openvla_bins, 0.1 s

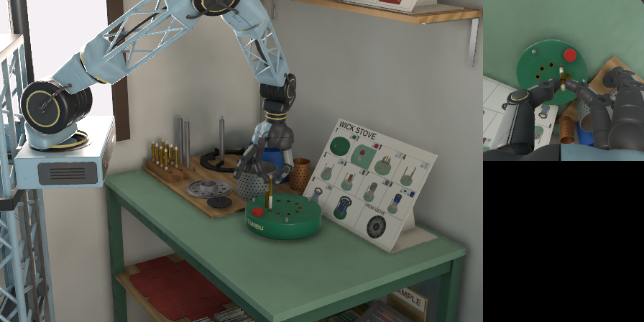R 85 47 2063, -5 93 37, -88 -22 42, 5, tips 0 -17 175, 30 96 176, 0 12 177, -30 95 177. Base. Camera 1717, 1 -94 -34

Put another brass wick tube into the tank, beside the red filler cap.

127 130 130 128 128 128 0 128 128 128 128 128 128 128 128 128 128 128 128 128 128 128
